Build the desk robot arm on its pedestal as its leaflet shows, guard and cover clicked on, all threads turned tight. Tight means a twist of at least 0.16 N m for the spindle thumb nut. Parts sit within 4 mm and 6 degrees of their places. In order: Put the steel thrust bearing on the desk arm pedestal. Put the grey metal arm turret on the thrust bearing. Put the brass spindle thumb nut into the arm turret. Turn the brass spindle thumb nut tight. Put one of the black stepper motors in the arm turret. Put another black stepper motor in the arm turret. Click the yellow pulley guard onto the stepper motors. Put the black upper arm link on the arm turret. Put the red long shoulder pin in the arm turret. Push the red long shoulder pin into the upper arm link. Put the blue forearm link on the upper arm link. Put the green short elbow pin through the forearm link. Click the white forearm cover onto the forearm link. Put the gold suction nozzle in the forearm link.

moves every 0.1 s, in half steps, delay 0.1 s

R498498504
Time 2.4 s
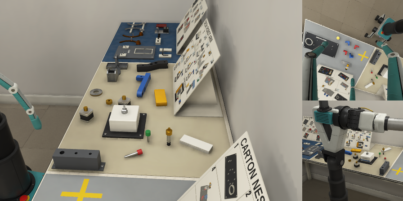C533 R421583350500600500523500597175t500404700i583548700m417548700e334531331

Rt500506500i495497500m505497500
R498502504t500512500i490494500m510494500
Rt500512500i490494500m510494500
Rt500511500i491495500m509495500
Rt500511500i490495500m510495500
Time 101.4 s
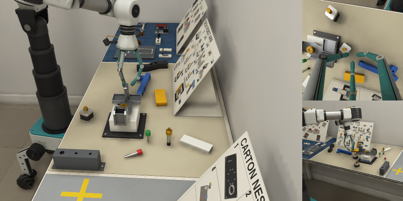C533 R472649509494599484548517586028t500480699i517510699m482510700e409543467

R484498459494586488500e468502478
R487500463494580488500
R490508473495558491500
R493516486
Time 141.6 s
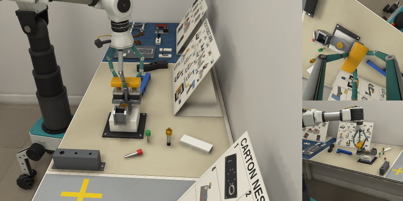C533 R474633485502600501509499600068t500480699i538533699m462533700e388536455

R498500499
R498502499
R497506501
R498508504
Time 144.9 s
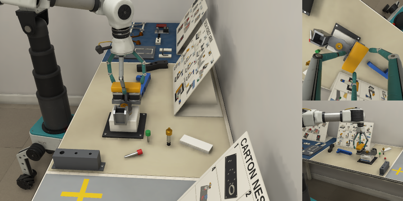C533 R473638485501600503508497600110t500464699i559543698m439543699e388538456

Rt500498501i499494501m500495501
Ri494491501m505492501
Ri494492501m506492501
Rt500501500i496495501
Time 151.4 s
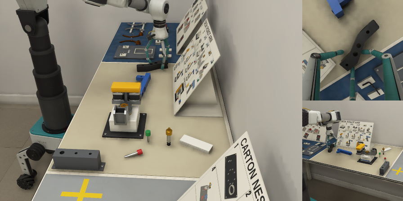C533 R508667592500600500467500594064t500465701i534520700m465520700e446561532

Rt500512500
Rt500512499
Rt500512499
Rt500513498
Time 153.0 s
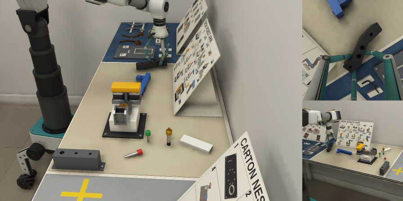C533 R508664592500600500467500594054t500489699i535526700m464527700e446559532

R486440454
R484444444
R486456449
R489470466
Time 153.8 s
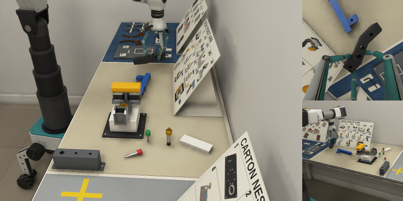C533 R506652581500600500467500595054t500489699i535526700m464528700e445551518

hold
B500497500
B499488500
B498473500
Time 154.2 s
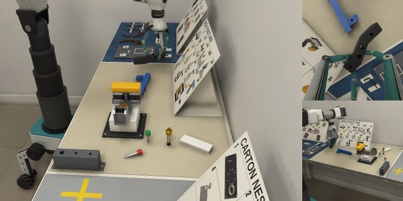C533 R506652581500600500467500594054t500489699i535526700m464528700e445551518

B498459500
B497448500
R494496484 B497441499
B496437499
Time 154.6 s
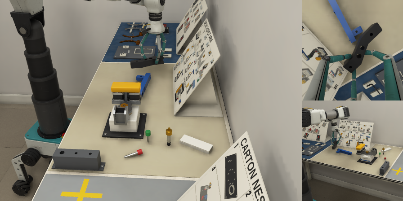C533 R501652563500600500467500595054t500489699i535527700m464528700e438551495

B496437500
B496441500
B497448499
B498458499
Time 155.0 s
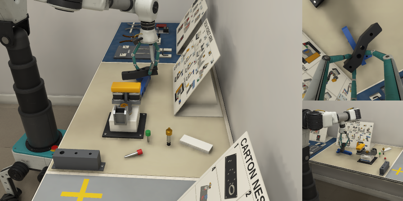C533 R493652537500600501468499595054t500489699i535527700m464528700e431551472

B499469500
B499483500
hold
hold
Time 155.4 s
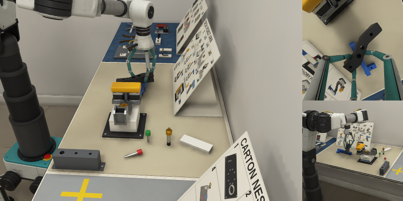C533 R490652526500600501468499595054t500489699i535527700m464528700e429551465

hold
hold
hold
hold
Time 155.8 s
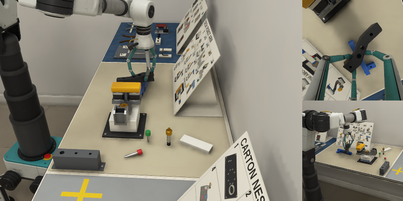C533 R490652528500600500467500595054t500489699i535527700m464528700e429551465

hold
hold
hold
hold
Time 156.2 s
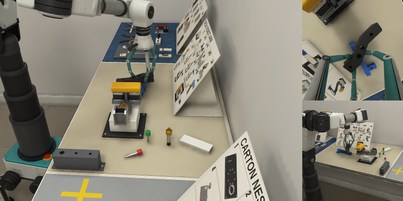C533 R490652526500600500468500595054t500489699i535527700m464528700e429551464

R500478496499500493500
R500458487499502484500
R498430472500502471500
R492412461500502462500
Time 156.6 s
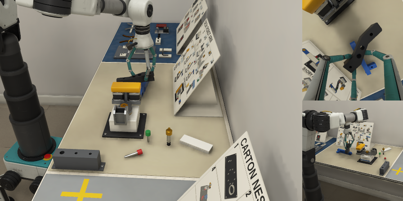C533 R491650526504600500468501595054t500489699i535527700m464528700e428549461

R487398452500502453500
R483392448500504449500
R479394446501504447500
R477400445501504447500e435474403
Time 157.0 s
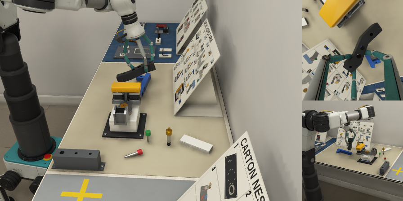C533 R491634518529596499471509595054t500489699i535527700m464528700e421541444

R476408444502502445500e428490404
R476412442502502445500e424502409
R475420441502502445500e419520413
R475424440502504445500e418530421
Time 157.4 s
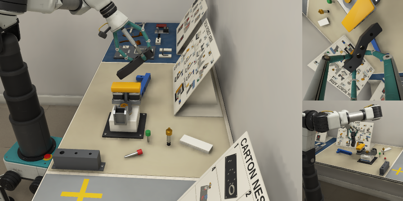C533 R490617508557582499477517596054t500489699i535527700m464528700e410539428

R474432439502504445500e413538426
R472436438502502444500e408546432
R471442435502502444500e402550436
R472450434502502444500e399546439
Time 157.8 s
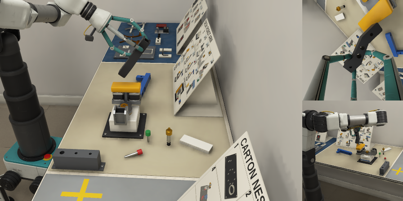C533 R487604497580560499485522596054t500489699i535527700m464528700e396544415

R471456431501502443500
R468464427501502443500
R465472419501500443500
R461484413502500445500e386528459
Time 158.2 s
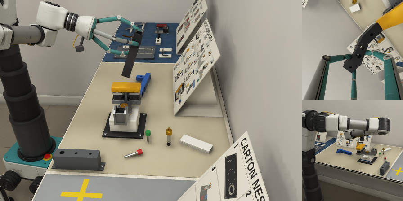C533 R483594483596527498495524597054t500489699i535527700m464528700e375554404

R455504403502498459500e383506462
R452524400501498474500e387490467
R455544408
R459558423498500495500
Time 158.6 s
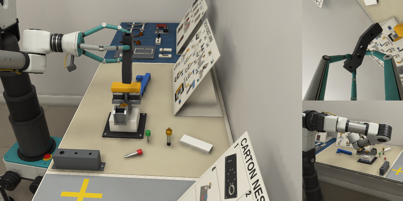C533 R476594466600505498500524597054t500489699i535527700m464528700e356554399

R469564450
R477562469
R486552487
R495538497
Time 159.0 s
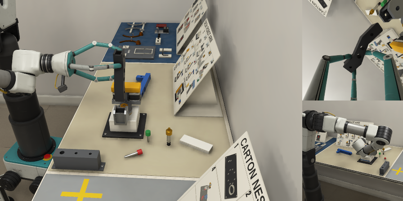C533 R471603457600503498501524597054t500490699i535527700m464528700e352555398

R496522503
hold
hold
hold
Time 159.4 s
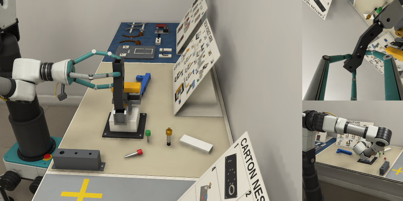C533 R470609456600503498501524597054t500490699i535527700m464528700e353557399

hold
hold
R499496502
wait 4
R499496502
hold
hold
R499496506496498498500
R501496512495494497500
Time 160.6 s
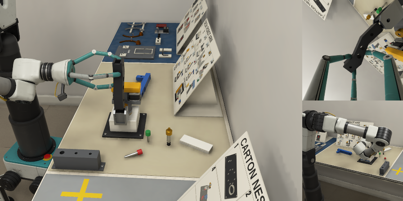C533 R470609456600503498501524597054t500490699i535527700m464528700e352557399

R501498512
R500502509
R498506504
R498508504
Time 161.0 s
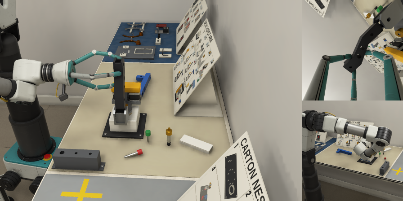C533 R471609457600502501498527596054t500490699i535527700m464528700e353558399

R499512502
R498516504
R499522502e512504503
R498524504
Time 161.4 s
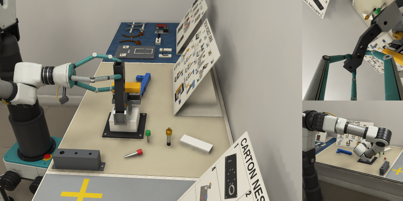C533 R471612457600502501499527596054t500490699i535527700m464528700e354559399

R499526502
R499528502
R496530503
R497530501
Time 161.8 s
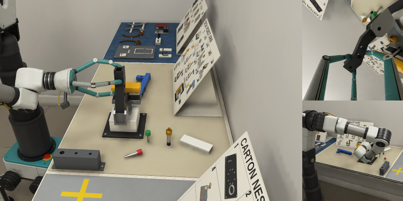C533 R471618457600502501499527596054t500490699i535527700m464528700e357561400

R498524504
R499516502
hold
hold
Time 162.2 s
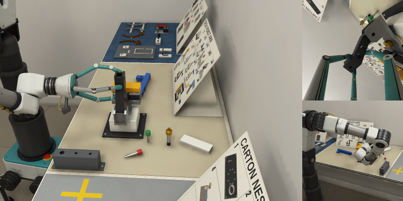C533 R471621457600502501498527596054t500490699i535527700m464528700e358563401

hold
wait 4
Rt500492499i516509500m484509500
Rt500494498
Rt500494498i516510500m484509500
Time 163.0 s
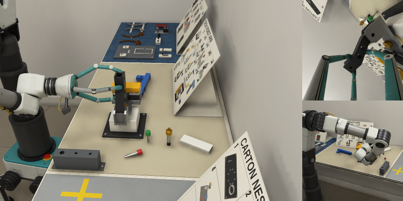C533 R471621457600502501499527596075t500485697i547533701m452534701e358563401

R498498504t500490501i508503499m491503499
Rt500492502i502497499m497498499
Ri499495499m500495499
Ri498495500
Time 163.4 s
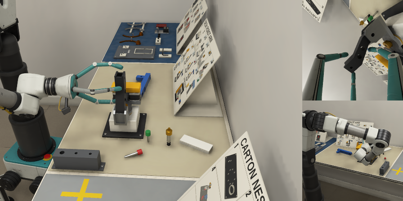C533 R471622457600502501499527596089t500476698i554534700m445535700e358563401

Rt500500501
hold
Rm500499500
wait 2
R488496503
R474496503
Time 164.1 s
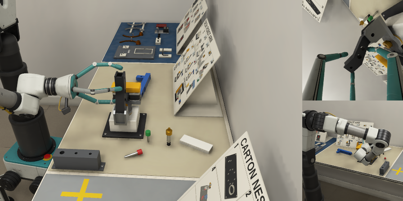C533 R471622457600502501498527596086t500476700i552531700m445532699e358563401

R457496502
R448496502
R453496502
R465496503e468498494
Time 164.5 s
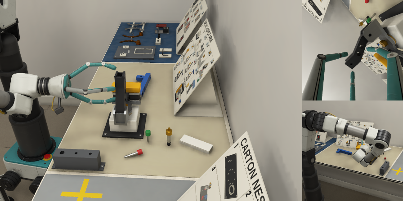C533 R463621457600503501499527596086t500476700i552530700m445532699e353562400

R481498502e477504498
R490498502
hold
hold
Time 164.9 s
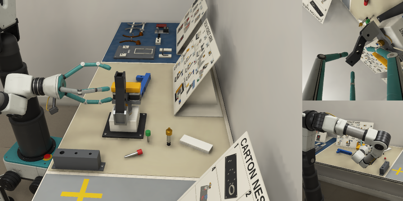C533 R461621457600502501498527596086t500476700i552530700m445532699e350563400

hold
R501490485t500499500i496497500m505497500
R502484463i491494500m510494500
R508476433505500503500i490494500m511494500
R517478413514502509500i490494500m511494500
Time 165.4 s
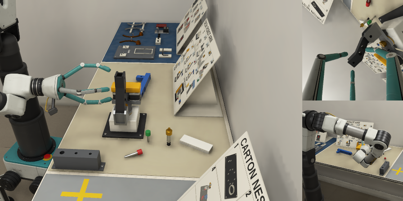C533 R461620452600503501498526597074t500475700i544525700m454527699e347560399

R531486402533504520500i490494500m511494500
R545498406551506533500i490494500m510494500
R551510420564512542500i489494500m510494500
R554520437569516546500i489494500m510494500
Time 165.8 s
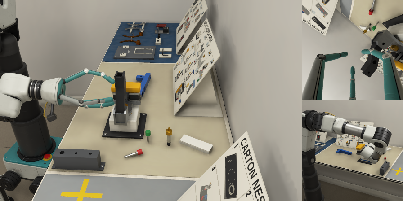C533 R468620435598518500500501600055t500475700i532518700m466519699e339552397

R552526456569520546500i489494500m510494500
R551528467568524543500i495497500m509495500e527486499
R548532478567530545500i497498500m504498500
R547532485565534544500t500502499i497498499
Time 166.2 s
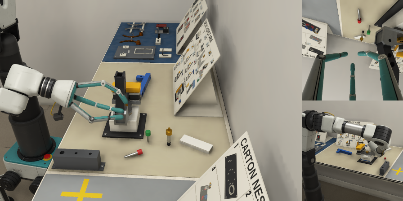C533 R475626429592540500514467593040t500475700i523513700m477513699e340550396

R543534494563538545500t500501500i499499500m501499500
R537534496558544545500t500499500
R534534498556548546500t500499500e580470509
R531536499551552546500e578478513
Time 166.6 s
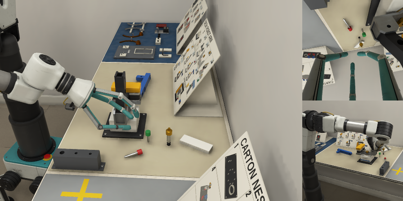C533 R482634427579562500544444570037t500475699i522512700m478512699e350547397

R527538504549554545500e584480518
R523536508547558546500e583490522
R520534509542560547500
R516534512539564547500
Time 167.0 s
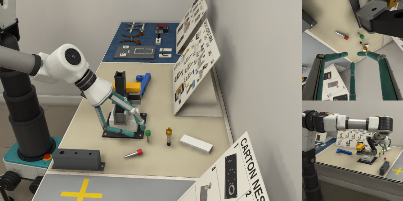C533 R486641426560580499575444534037t500475699i522512700m478512699e363543399

R514532513533566547500
R511530514530568545500
R508530515525570545500
R505528513521572545500e598500555
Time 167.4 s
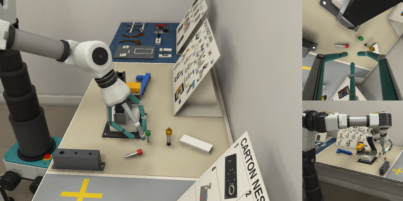C533 R487649428533594499593467486037t500475699i522512700m478512699e383541407

R501530512516572545500e599506562
R500528509513572544500e593512566
R497526505507568541500e583518568
R495528502503558535500
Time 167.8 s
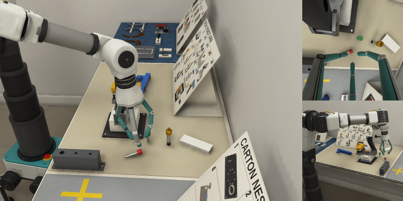C533 R486655429507600499584493446037t500475699i522512700m478512699e398542417

R496528500500538524500
R496526500
R496516500
R497506501500502500500
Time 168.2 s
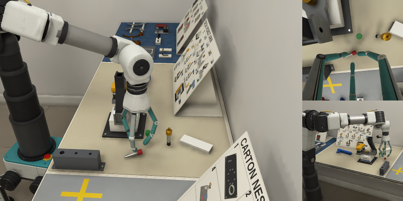C533 R485660429496600499574502433037t500475699i522512700m478512699e404546423

hold
hold
hold
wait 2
R498510504500496496500
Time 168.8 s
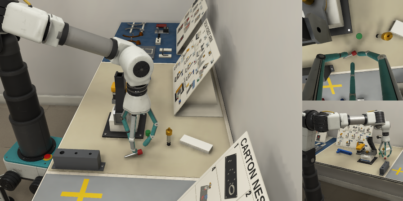C533 R485660429497600499573502432037t500475699i522512700m478512699e405546423

R497524505502494492500
R496538505
R498538504501498494500
R498530504
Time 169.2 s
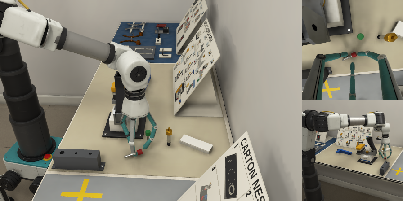C533 R485666429500600500575500434037t500475699i522512700m478512699e403549423

R498518504
R499506502
hold
hold
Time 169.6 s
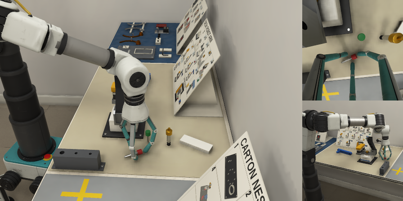C533 R485668429501600500575499434037t500475699i522512700m478512699e404551423

hold
Rt500502501i495498500m503499501
hold
Rt500502501i496498500m503499501
Rt500503501m503498501
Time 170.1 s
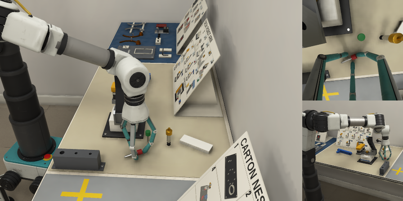C533 R485668429501600500575499434031t500477700i518510700m481511700e404551423

Rt500503501m503498501
Rt500504500m504497500
Rt500505500m505497500
Rt500505500m505497499
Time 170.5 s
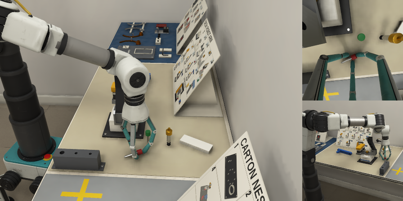C533 R485668429501600500575499434024t500482701i517510700m485508701e403551423

Rt500505500m505497499
Rt500506499m505497499
Rt500506499
Rt500506499m506497499
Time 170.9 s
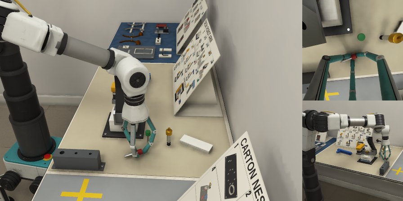C533 R485668429501600500575499434017t500488700i518511700m490505700e403551423

Rt500507498i498499499m506497498
Rt500508498i497498499m507496498
R498490504t500507497i496497498
R498480504i495496498
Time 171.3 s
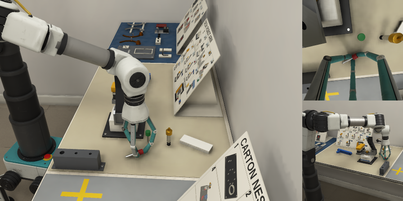C533 R485668429501600500575499434015t500491700i519511700m492506700e403551423

R496468503i494495498m505494498e498480495
R497462501
R499462502
R498470504
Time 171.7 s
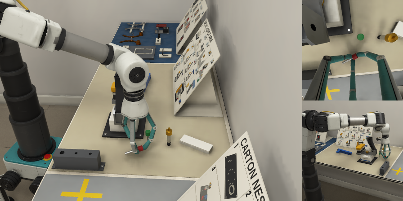C533 R485664429501600500575499434015t500491699i519511700m492506700e403548422

R498478504
hold
hold
hold
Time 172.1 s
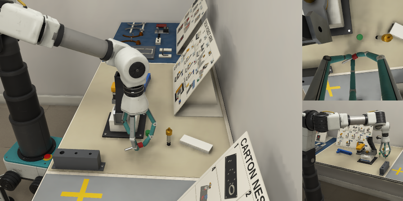C533 R485661429501600500575499434015t500491699i519511700m492506700e402546421

R488482501500480500500
R476470500498460499500
R455458496498438499500
R439458493498424499500e446472455
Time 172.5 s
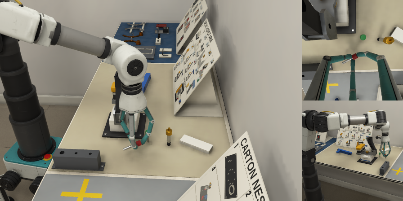C533 R482657429501600499586498449015t500491699i519511700m492506700e399543418

R426460492498416499500e435472449
R421464494498414499500e428470451
R420470500496414498500
R422472505496414498500
